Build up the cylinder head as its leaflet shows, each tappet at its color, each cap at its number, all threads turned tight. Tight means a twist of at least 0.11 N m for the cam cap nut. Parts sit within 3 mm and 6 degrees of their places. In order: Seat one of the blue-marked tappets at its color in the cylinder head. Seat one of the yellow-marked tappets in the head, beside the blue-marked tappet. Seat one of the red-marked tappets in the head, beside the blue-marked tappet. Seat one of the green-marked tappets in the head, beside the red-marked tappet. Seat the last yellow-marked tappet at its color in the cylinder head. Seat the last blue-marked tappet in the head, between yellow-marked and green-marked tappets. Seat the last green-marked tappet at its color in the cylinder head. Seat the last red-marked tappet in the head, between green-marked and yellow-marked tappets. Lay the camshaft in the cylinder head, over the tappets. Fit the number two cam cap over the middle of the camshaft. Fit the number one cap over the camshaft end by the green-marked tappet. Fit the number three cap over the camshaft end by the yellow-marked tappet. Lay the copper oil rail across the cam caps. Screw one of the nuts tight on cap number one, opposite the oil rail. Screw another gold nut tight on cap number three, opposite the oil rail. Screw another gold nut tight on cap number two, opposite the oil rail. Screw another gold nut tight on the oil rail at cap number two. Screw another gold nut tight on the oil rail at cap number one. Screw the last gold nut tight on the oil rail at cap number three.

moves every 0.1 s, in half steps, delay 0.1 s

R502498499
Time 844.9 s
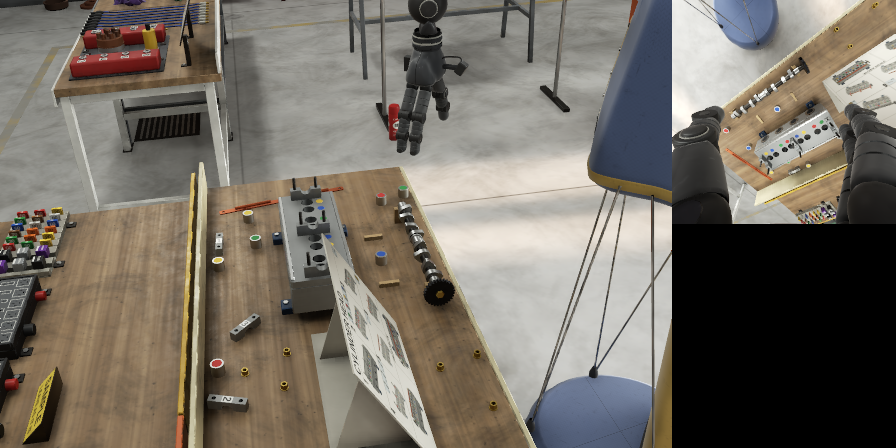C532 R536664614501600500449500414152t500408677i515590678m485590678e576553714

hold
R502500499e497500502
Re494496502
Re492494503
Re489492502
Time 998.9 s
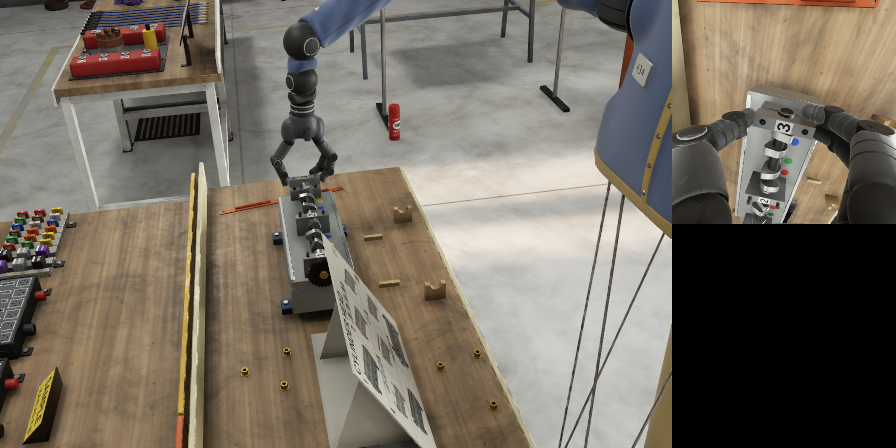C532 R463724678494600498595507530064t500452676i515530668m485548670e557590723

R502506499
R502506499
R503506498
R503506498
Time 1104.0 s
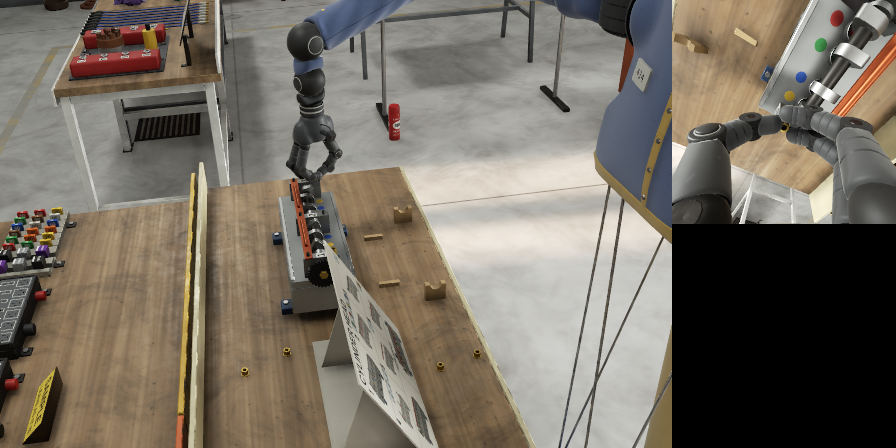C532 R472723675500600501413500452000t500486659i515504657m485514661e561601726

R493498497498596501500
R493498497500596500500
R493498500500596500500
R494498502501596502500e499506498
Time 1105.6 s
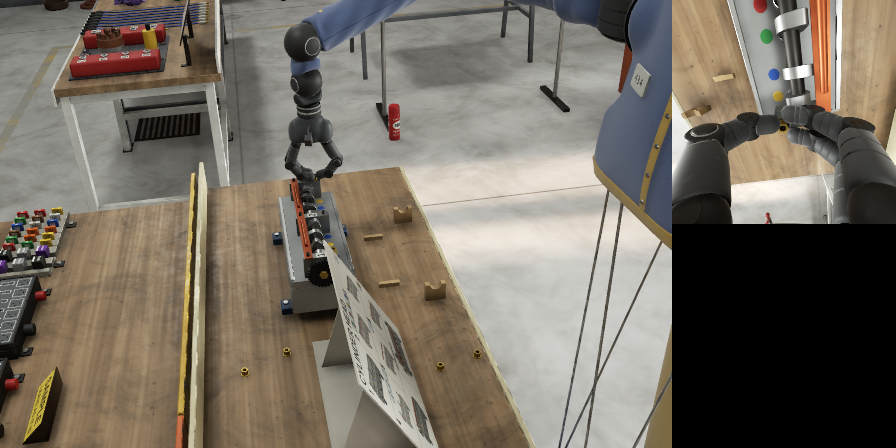C532 R470723675500600500400500500006t500483659i515507657m485516661e560603725

R509496499500404500500t500500499i500508502m500500499
R508496502500404500500t500501499i500506502
R508496502500404500500m500499499
R508498502500404500500i500502501e498492501
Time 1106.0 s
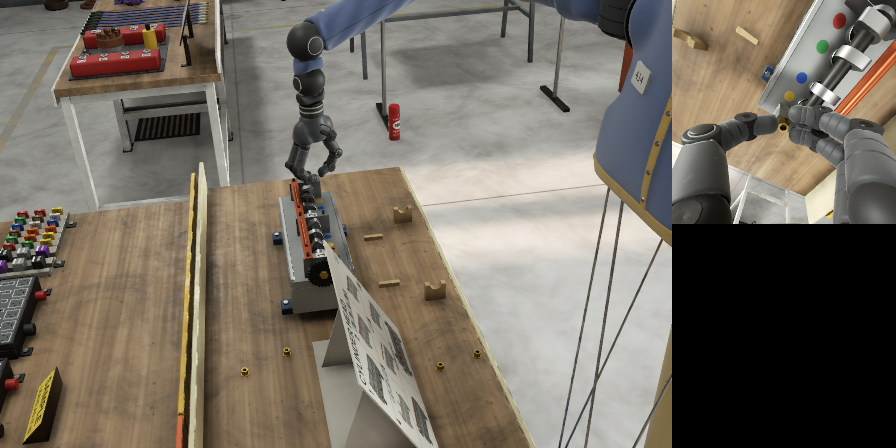C532 R472723676500600500425500434011t500482659i515515659m485517660e561602726

R507498503500402500500
R505496504502402499500
R504496507503404501500
R503496505500408500500e499492498
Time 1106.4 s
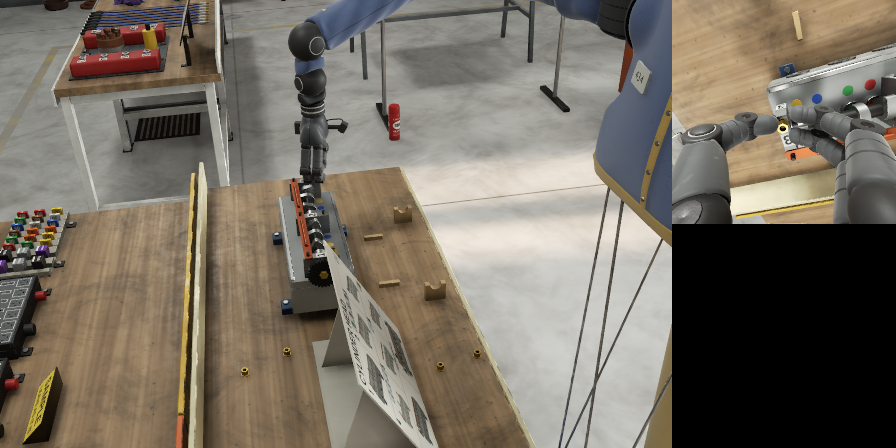C532 R473723677500600500489500401012t500482658i515516660m485517660e561600726

R503496505500408500500
R501496504500408500500
R501496504500408500500
R498496504500406500500
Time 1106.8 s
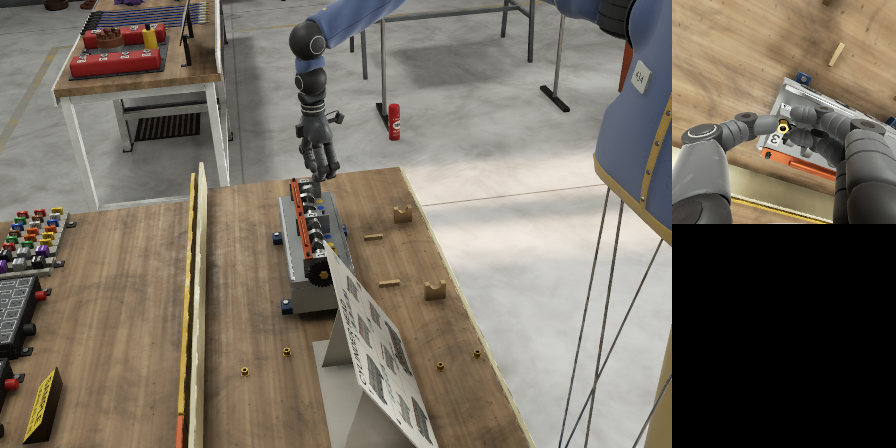C532 R473723678500600500555500416012t500482658i515516660m485517660e562599727

R497496502500404500500e491488494
R498498501500404500500
R496494501501404502500
R496496501503404501500
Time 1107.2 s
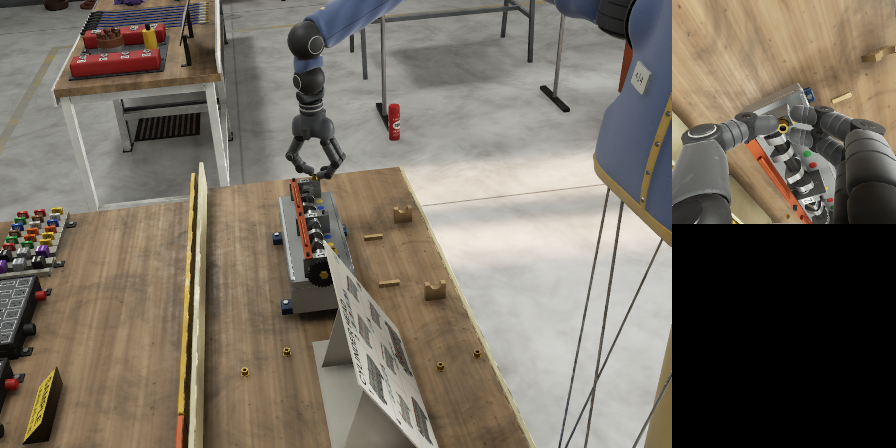C532 R472723679500600499596500473012t500482658i515516660m485517660e561597726

R494496499502404499500e483490489
R496496498500404500500
R495496496500404500500
R499498496500404500500e490492492
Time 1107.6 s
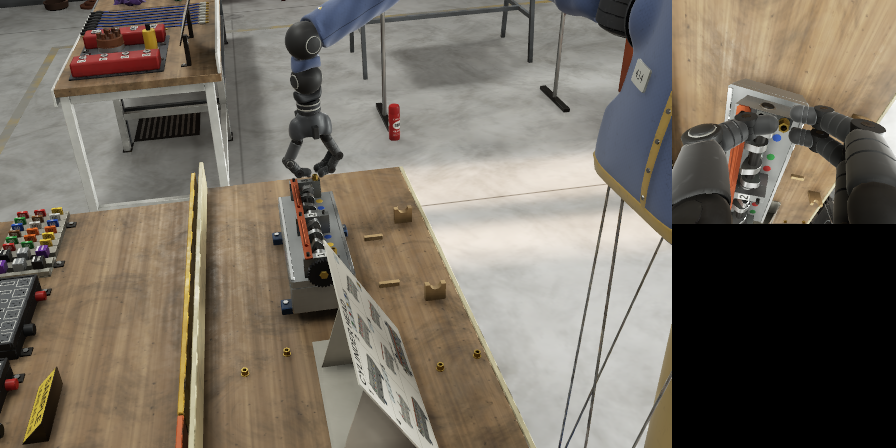C532 R470723679500600500590500544012t500482658i515516660m485517660e559595725

R498496494500404500500
R497494492500404500500
R497494492500404500500e486488490
R500498493500404500500e486486490
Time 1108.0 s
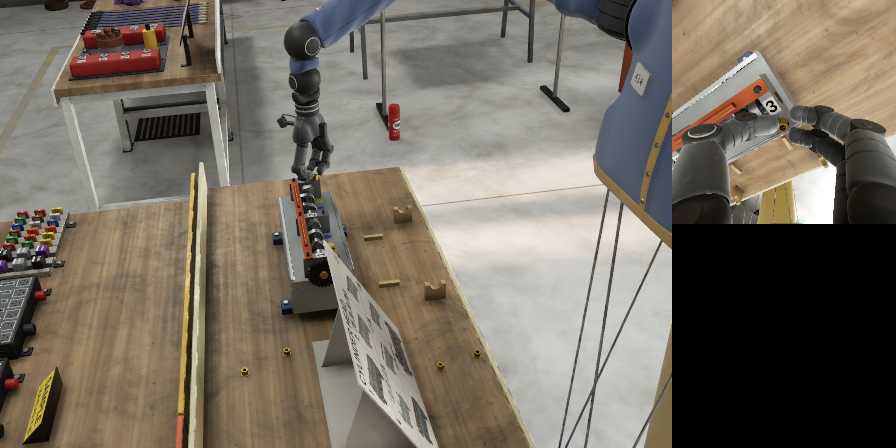C532 R469723678500600500538500592012t500482658i515516660m485517660e558593724

R502496492500408500500
R503496493500440500500
hold
hold
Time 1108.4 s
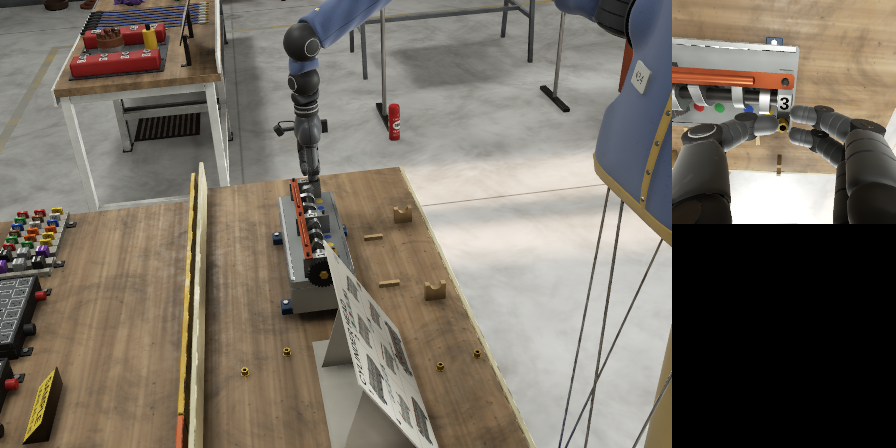C532 R469723677500600500485500599012t500482658i515516660m485517660e556590722

hold
Rt500505500i500495500m500495500
R502496499501504502500
R502496499501506502500t500505500i500495500m500495500
R502496499500508500500t500499500i500495500m500495500
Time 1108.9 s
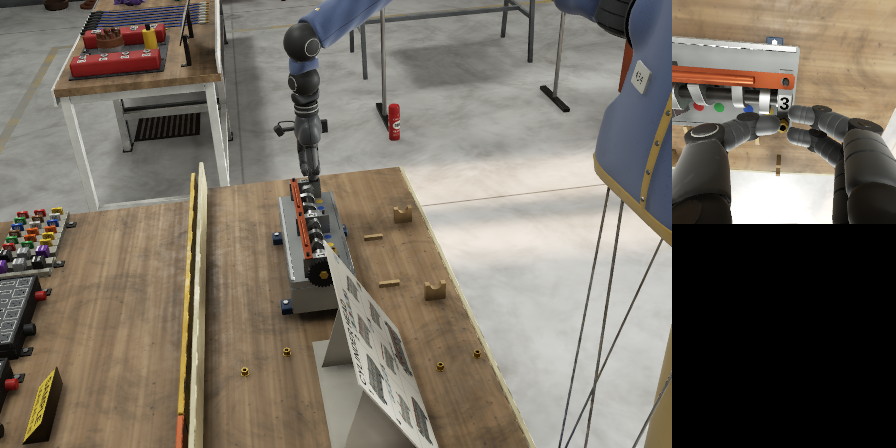C532 R468723677500600500486500599006t500484659i515513660m485514660e556590723

R503498501500514500500i500495500m500499500
R503498501500524500500t500503498i500499499m500498498
R503498501500552500500t500506496i500499498m500496497
R504496502500582500500t500509495i500498497m500495497
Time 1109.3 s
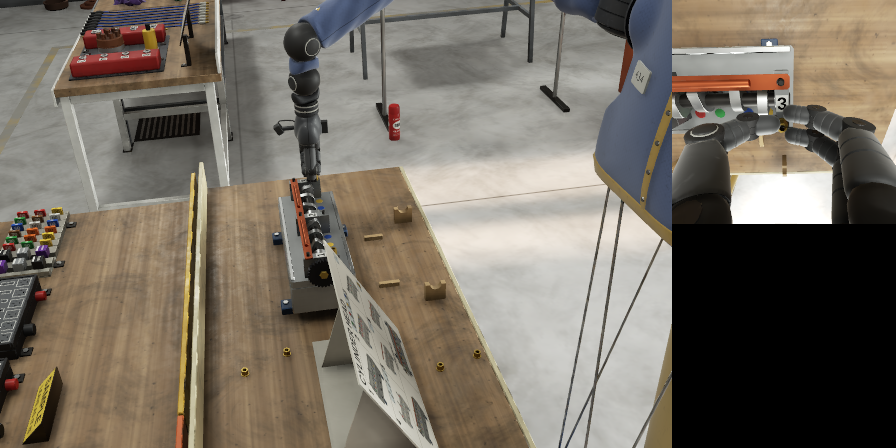C532 R469723678500600500498500600003t500484659i515508660m485512660e557591723

R505496504500594500500t500508496m500494497e501512502
R506496506501596502500i500498499m500492496
R508496505501598502500
R509498503500596500500i500499500e505512504
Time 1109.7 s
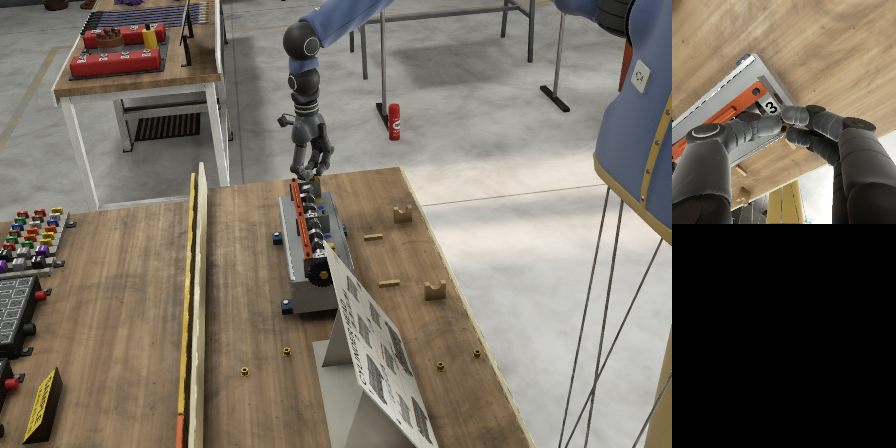C532 R469723678500600500559500581002t500486659i515506657m485514661e558593724

R511498502500596500500e505510504
R510498501500596500500e506512506
R511498498500596500500e501512502
R511498498500596500500
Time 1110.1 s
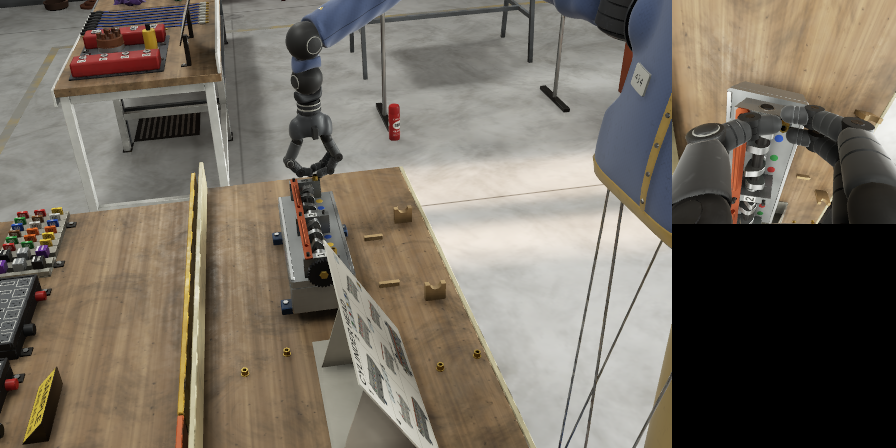C532 R470723679500600500598500521001t500486659i515505657m485514661e560595725

R511498495500598500500
R510498493500596500500e502510503
R509498492500596500500e501508502
R508496490500596500500e498510501
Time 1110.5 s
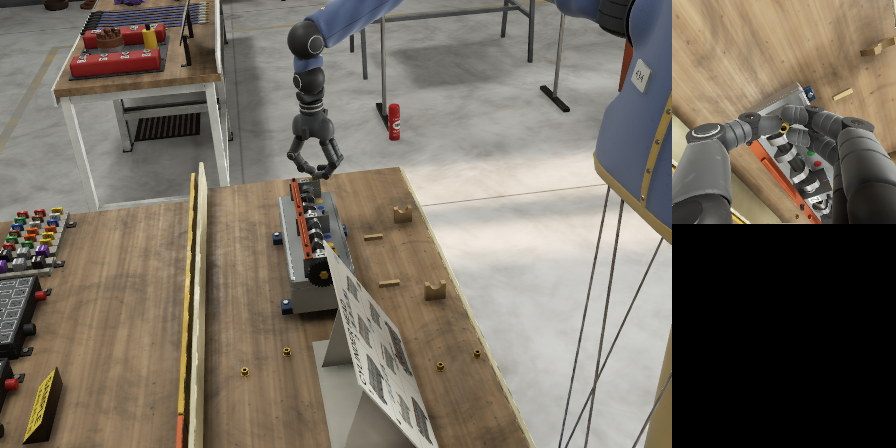C532 R472723679500600500587500450001t500486659i515505657m485514660e561597726

R506496491500594500500e499512498
R505498490500592500500e494506494
R503498491500590500500e496510501
R502498489500592500500e493510497
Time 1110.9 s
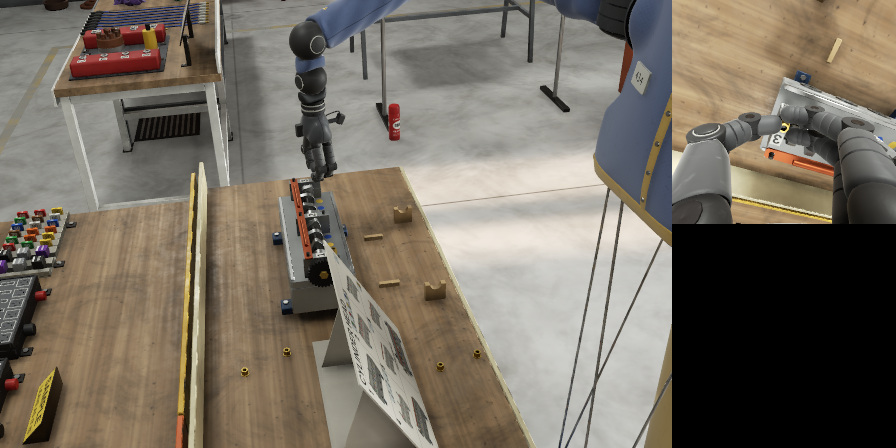C532 R473723678500600500533500406001t500486659i515505657m485514660e562599727

R501498490500594500500e494508494
R498498489500596500500
R496498491500596500500
R496498491501594502500
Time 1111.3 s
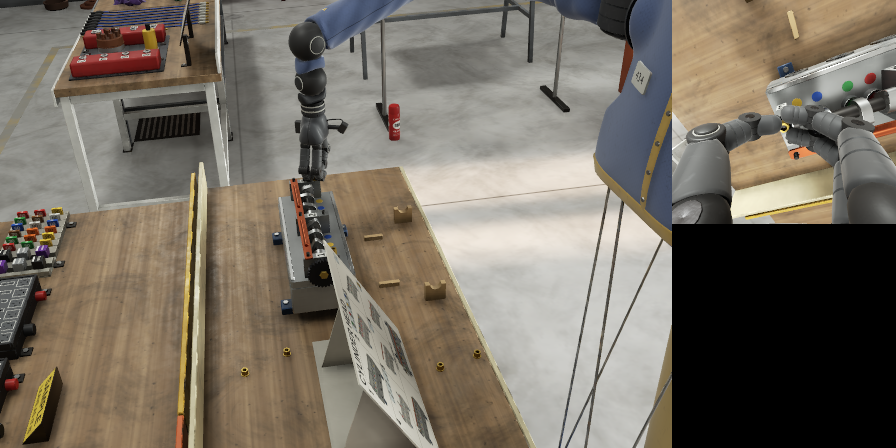C532 R473723676500600500464500407001t500486659i515505657m485514660e561600726

R496498493501564502500
R498498497498526501500
hold
hold
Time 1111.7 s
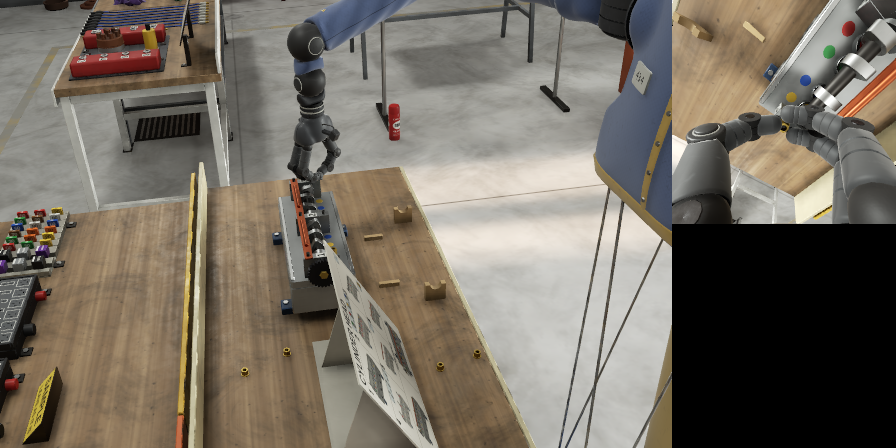C532 R472723676500600500425500433001t500486659i515505657m485514660e561602726

R498498497500510500500t500509495i500498499m500489495
R498498497500522500500t500514492i500494497m500485492
R498498497500526500500t500516490i500492496m500483491e495498496
R498498497500528500500
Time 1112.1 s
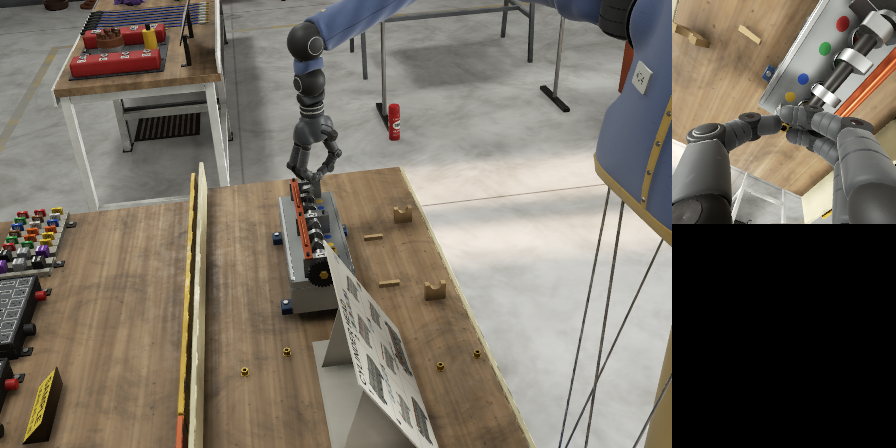C532 R472723675500600500420500440000t500486659i515503656m485514660e561603726

R498498497500530500500t500516490m500482490
R498498497500530500500
R496498498501530502500
R496498498499530503500
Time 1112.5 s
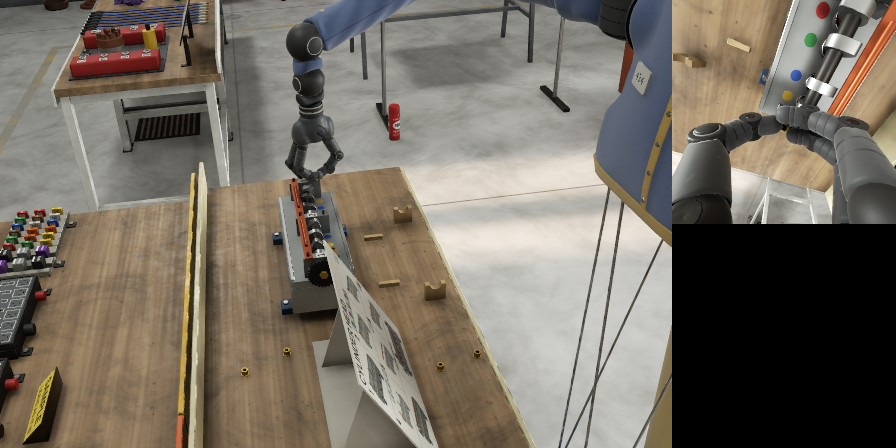C532 R472723675500600500409500459000t500487659i515500655m485514661e560602726

R496498498498526501500
R496498498500524500500
R496498498500524500500
R496498498500524500500
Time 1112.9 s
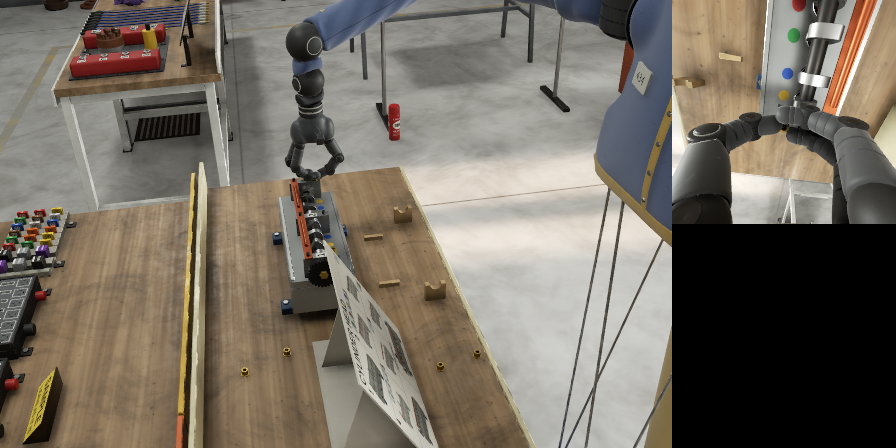C532 R471723675500600500402500479000t500486659i515500655m485514661e560603726

R497498499500522500500
R497498499498522501500e494498499
R497498499499522503500
R497498499501522502500
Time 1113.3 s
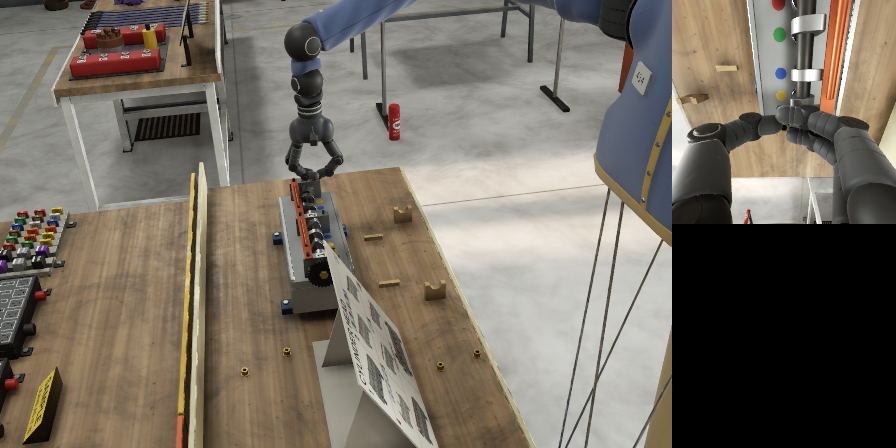C532 R471723675500600500400500497000t500486659i515500655m485514661e560603725

R497498499500524500500
R497498499500524500500
R497498499500522500500
R497498499500522500500
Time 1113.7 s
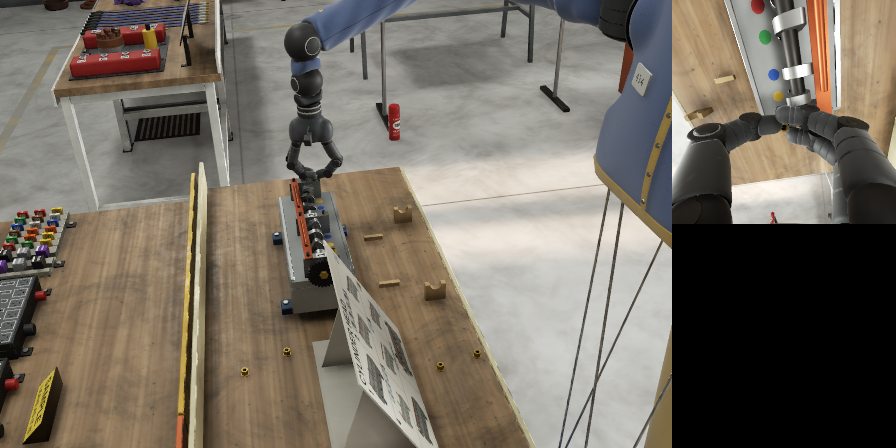C532 R470723675500600500401500515000t500486659i515500655m485514661e560604725

R497498499498524501500
R497498499499522503500
R503496498500494500500
hold
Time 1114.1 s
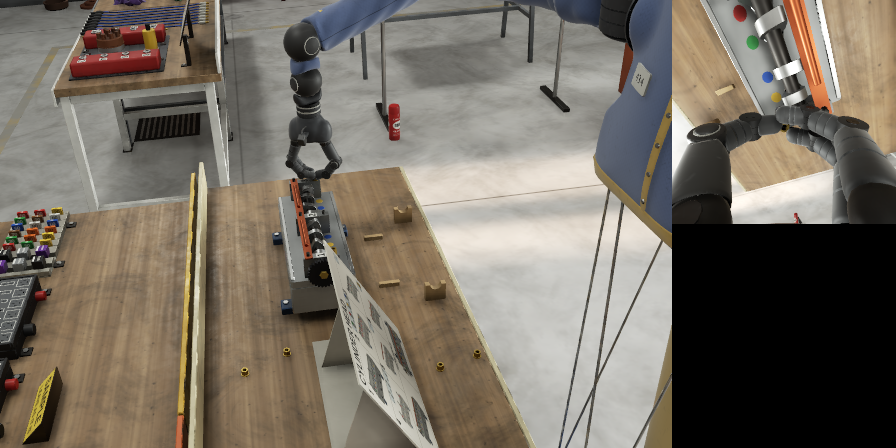C532 R470723675500600500405500532000t500486659i515500655m485514661e560604725

Rt500517490i500496498m500480489
hold
hold
R500498500500510500500
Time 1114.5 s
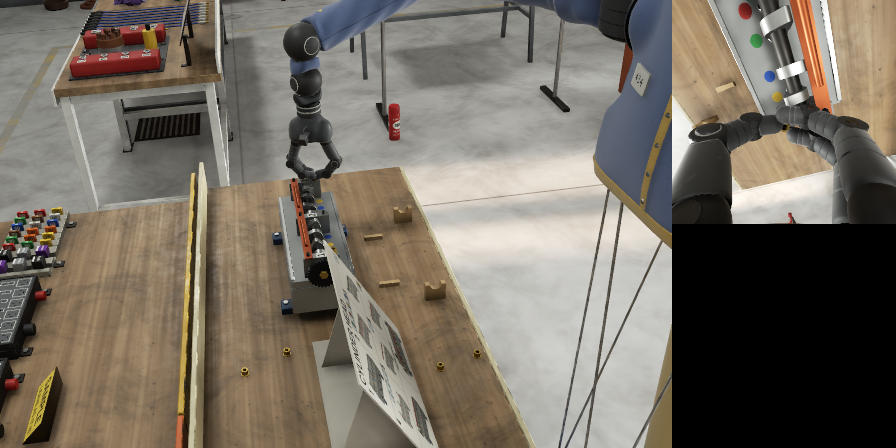C532 R470723675501600500403501526000t500487660i515500656m485515661e560604725

R500498500500520500500
R500498500501516502500
hold
hold
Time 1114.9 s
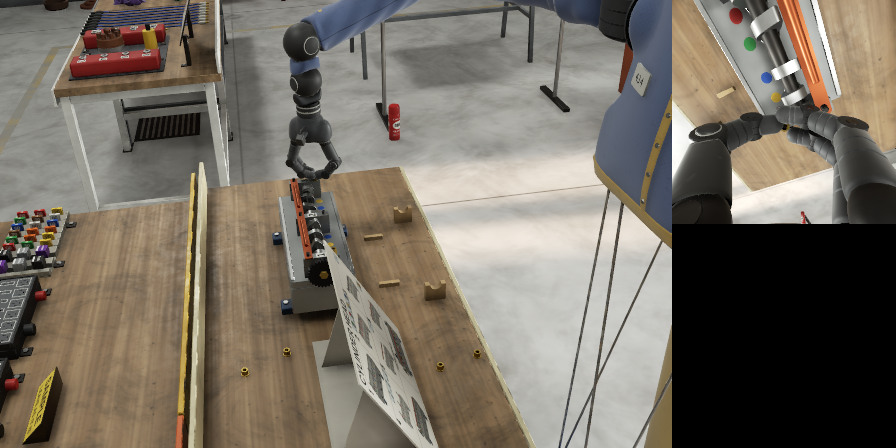C532 R470723675500600500406500535000t500487660i515500656m485515662e560605725

R502496499500500500500t500512492i500497498m500484491
R502494499t500504497i500499499m500494497
R502492499t500499500i500501500m500501500
Rt500498500i500502500m500502500
R501492497t500496500i500504500m500504500
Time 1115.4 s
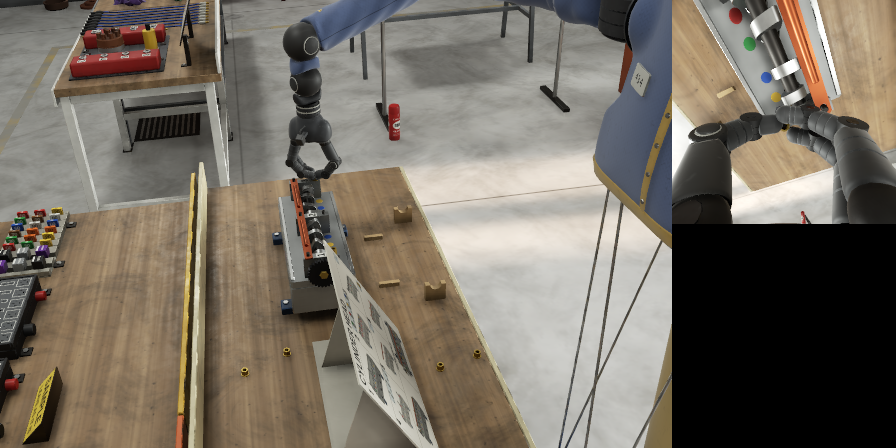C532 R470723675501600500406500535000t500487660i515501656m485514662e560605725

Rt500493500i500513502m500507500
Rt500495499i500513503m500503499
R503496498t500498499i500511503m500500499
R503492498t500499499i500507502m500499499
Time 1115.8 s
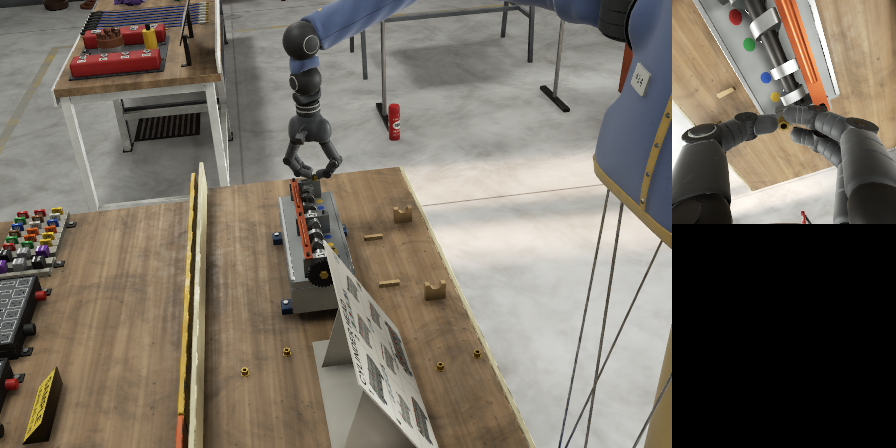C532 R470722675500600500406500535012t500481660i515511658m485520661e560604725

R507478493500498500500t500491500i500512501m500507499
R513464484500494500500i500511501
R531466456500486500500t500494500
R551480428500476500500e498492501
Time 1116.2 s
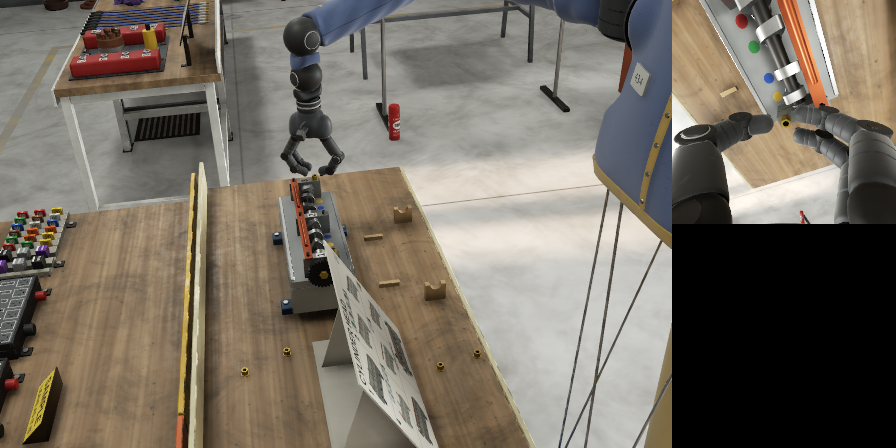C532 R471718674500600500406500533027t500474659i515523660m485524660e561603726

R562490412500466500500
R562492409500460500500
R562494409500456500500
R562496412499454498500
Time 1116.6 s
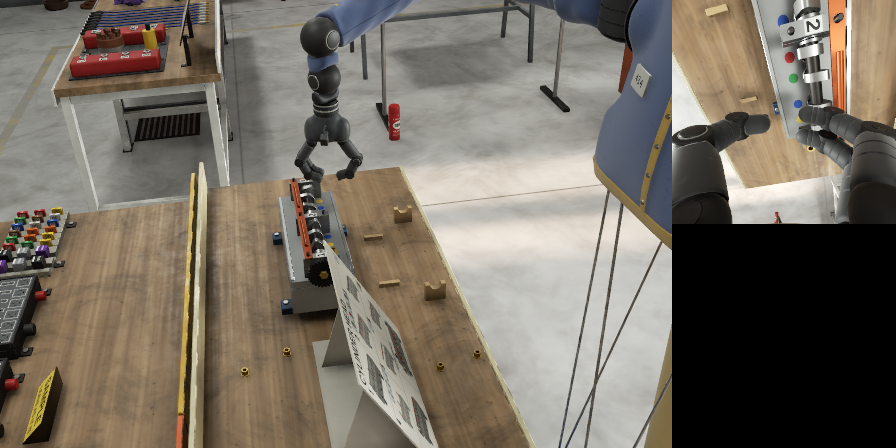C532 R483715657499600501401499510032t500472659i515526660m485526660e561602726

R564496411499450498500
R565496410499448498500
R564498411501446497500
R562498409501442497500
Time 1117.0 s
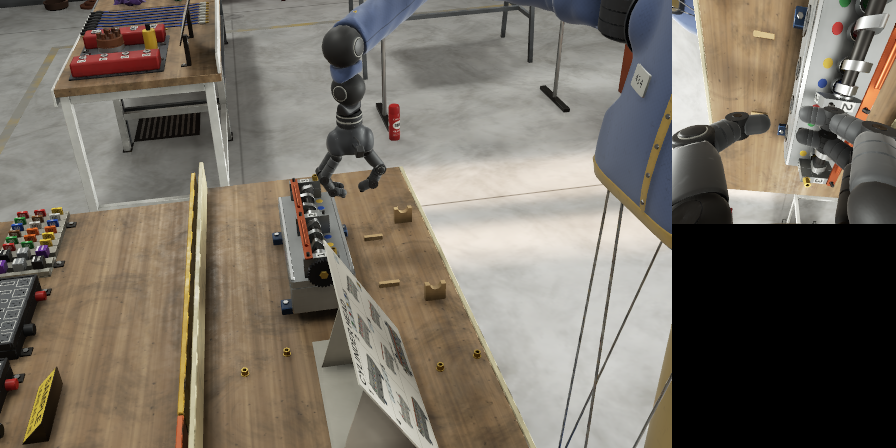C532 R496715638499600500404499474032t500472659i515526660m485526660e556603723

R562498409499440498500
R564498411499440498500
R562498412499440498500
R562498412499438498500
